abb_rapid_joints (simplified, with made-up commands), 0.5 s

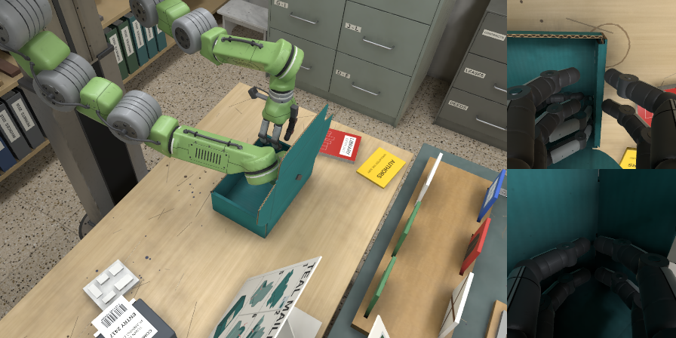R joints -12 24 34 30 68 -90 -57, 623 84 21, 8 67 -74, -2 74 67, 3, tips 18 -8 145, 18 10 147, -18 11 147, -18 -9 146. L joints -11 0 75 33 52 -137 -29, 547 104 95, 0 -1 -100, 4 100 -1, 23, tips 18 20 146, 18 -19 145, -18 -19 145, -18 19 146. Torso joints 740. Base. Camera 900 -616 934, -32 55 -77, 85 52 1
T_ROB_R: MoveAbsJ [-12.3,24.2,34.1,29.7,67.7,-90.4,-56.6], v10, fine, tool0;
T_ROB_R: g_MoveTo 2.7;
T_ROB_R: Set_thumb [18.5,-8.3,145.3];
T_ROB_R: Set_index [18.4,10.4,146.7];
T_ROB_R: Set_middle [-18.4,11.0,146.6];
T_ROB_R: Set_ring [-18.4,-9.1,145.8];
T_ROB_L: MoveAbsJ [-11.1,0.1,75.0,32.7,52.2,-136.9,-29.1], v10, fine, tool0;
T_ROB_L: g_MoveTo 23.2;
T_ROB_L: Set_thumb [18.1,19.7,145.7];
T_ROB_L: Set_index [18.4,-19.5,145.4];
T_ROB_L: Set_middle [-18.4,-19.2,145.4];
T_ROB_L: Set_ring [-18.4,19.2,145.8];
Set_torso [739.5];
Set_base [0.0,0.0,0.0];

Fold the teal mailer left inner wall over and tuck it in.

T_ROB_R: MoveAbsJ [-12.3,24.4,33.4,29.4,67.6,-90.0,-57.1], v10, fine, tool0;
T_ROB_R: g_MoveTo 13.8;
T_ROB_R: Set_thumb [18.5,-19.1,149.4];
T_ROB_R: Set_index [18.4,11.3,147.0];
T_ROB_R: Set_middle [-18.4,11.5,146.4];
T_ROB_R: Set_ring [-18.4,-15.3,147.9];
T_ROB_L: MoveAbsJ [-13.3,0.5,76.1,31.3,52.3,-137.7,-26.4], v40, fine, tool0;
T_ROB_L: g_MoveTo 29.5;
T_ROB_L: Set_thumb [18.1,22.3,147.0];
T_ROB_L: Set_index [18.4,-22.7,146.4];
T_ROB_L: Set_middle [-18.4,-22.6,146.3];
T_ROB_L: Set_ring [-18.4,22.6,146.3];
